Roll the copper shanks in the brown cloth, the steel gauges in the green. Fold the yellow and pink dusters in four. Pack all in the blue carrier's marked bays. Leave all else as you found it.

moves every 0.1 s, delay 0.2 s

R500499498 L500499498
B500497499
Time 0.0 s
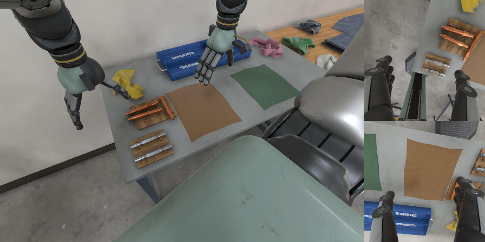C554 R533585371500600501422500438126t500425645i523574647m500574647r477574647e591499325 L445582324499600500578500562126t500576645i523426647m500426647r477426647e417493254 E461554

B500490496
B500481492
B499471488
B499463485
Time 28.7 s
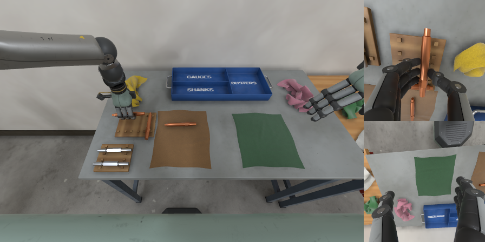C555 R613584321500600501400500500126t500425645i523574647m500574647r477574647e630498248 L443639362500600500497500600012t500514643i523485646m500485646r477483646e400534311 E500554

L542494490500501500500e525497511
L540495490e524499510
L537498489500501499500e523501509
L534499489
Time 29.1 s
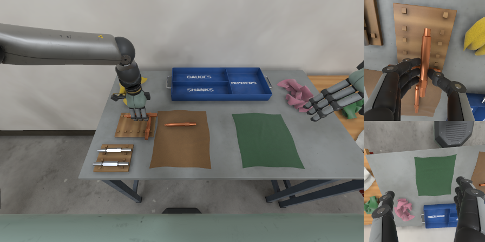C555 R613584321500600501400500500126t500425645i523574647m500574647r477574647e630498248 L459637359500600500498500600012t500514643i523485646m500485646r477483646e409533315 E500554

L534500487
L534502485
L534503484500501500500
L534505485
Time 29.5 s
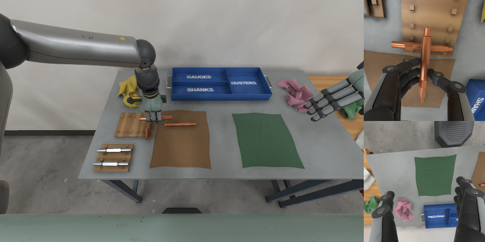C555 R613584321500600501400500500126t500425645i523574647m500574647r477574647e630498248 L475637354500600500499500600012t500514643i523485646m500485646r477483646e418534319 E500554

L532506487
L529508489
L524510491
L520515495
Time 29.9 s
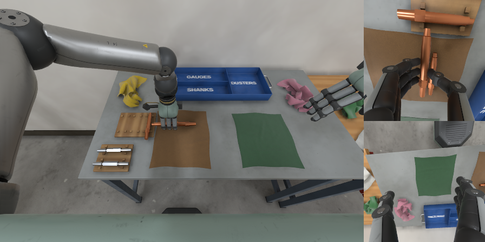C555 R613584321500600501400500500126t500425645i523574647m500574647r477574647e629498248 L490640348500600500500500600012t500514643i523485646m500485646r477483646e429537322 E500554

L517519497e520514503
L509513499e515506501
Le506500500
hold
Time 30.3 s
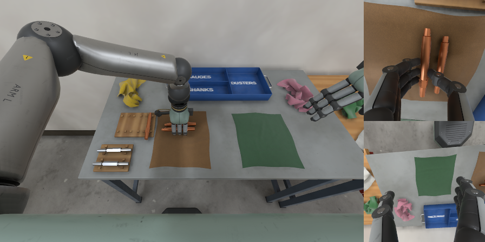C555 R613584321500600501400500500126t500425645i523574647m500574647r477574647e629498248 L500647346500600500500500600012t500514643i523485646m500485646r477483646e438543323 E500554

hold
hold
hold
hold
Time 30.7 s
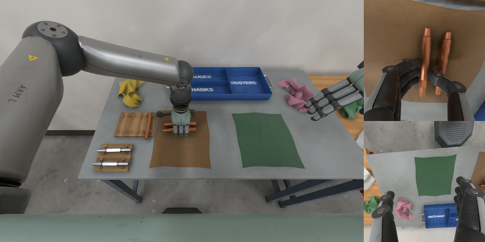C555 R613583321500600501400500500126t500425645i523574647m500574647r477574647e629498248 L501648346500600500500500600012t500514643i523485646m500485646r477483646e439542323 E500554

hold
L498498499
Lr500512495
hold
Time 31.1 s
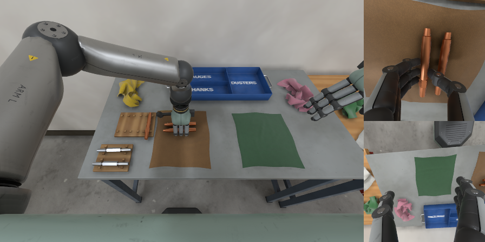C555 R613583321500600501400500500126t500425645i523574647m500574647r477574647e629498248 L501648346500600500500500600012t500514643i523485646m500485646r477483646e439542323 E500554

hold
L499499499
L499500499
L499501498
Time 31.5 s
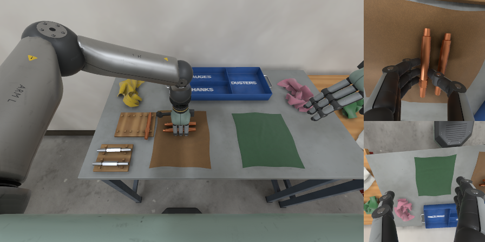C555 R613583321500600501400500500126t500425645i523574647m500574647r477574647e629498248 L500648346500600500500500600012t500514643i523485646m500485646r477484646e439542323 E500554

L499502498
L499503498
L499504499
L499503499
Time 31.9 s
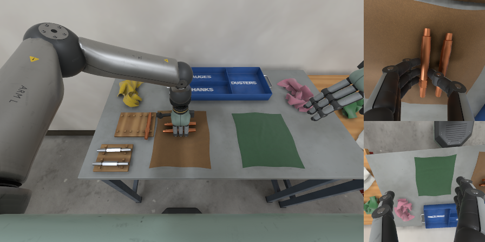C555 R613583321500600501400500500126t500425645i523574647m500574647r477574647e629498248 L500649346500600500500500600012t500514643i523485646m500485646r477484646e439543323 E500554

L499501498
L499498499i500510497m500509498r500510497
hold
hold
